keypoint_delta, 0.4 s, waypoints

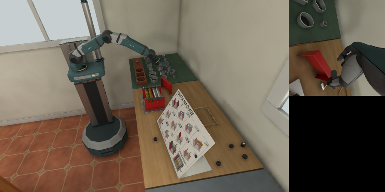R 132 717 1166, 14 90 -42, 86 10 50, 21, tips 17 22 107, 17 72 108, 6 44 74. Base. Camera 865, -5 62 78, 100 8 0

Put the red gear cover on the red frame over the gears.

R513499486491502501500503502t500499500i500500500m500500500 B500500500
